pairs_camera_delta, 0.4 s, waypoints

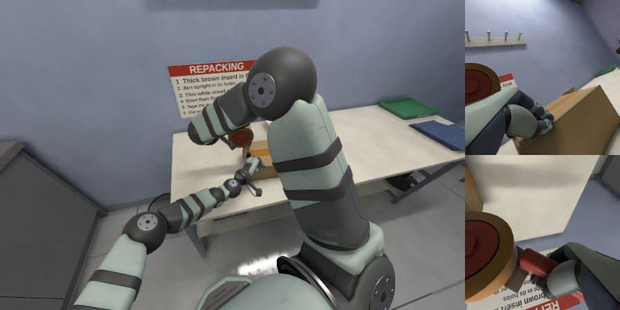R -53 -128 644, 44 -58 69, -69 28 67, 0, tips 14 33 102, 17 42 103, 4 26 89, -7 21 80. L 133 49 692, 63 13 77, -16 99 -3, 0, tips 12 -33 104, 17 -40 105, 3 -45 105, -11 -49 102. Base. Head -30 46. Camera 647, 0 -69 -72

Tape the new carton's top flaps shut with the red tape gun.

R: position x=-10 y=+3 z=+3 rotation rx=+1.4 ry=+4.7 rz=-4.6 thumb thumb_x=+2 thumb_y=+19 thumb_z=-7 index index_x=+0 index_y=-10 index_z=-5 middle middle_x=+0 middle_y=-4 middle_z=-5 ring ring_x=+1 ring_y=-4 ring_z=-4 | L: position x=+0 y=+4 z=+6 rotation rx=-0.7 ry=-0.3 rz=+0.3 thumb thumb_x=+2 thumb_y=-7 thumb_z=-2 index index_x=+0 index_y=+5 index_z=-2 middle middle_x=+0 middle_y=+4 middle_z=+0 ring ring_x=+0 ring_y=+0 ring_z=+0 | base forward=+0 left=+0 turn_left=+0.0
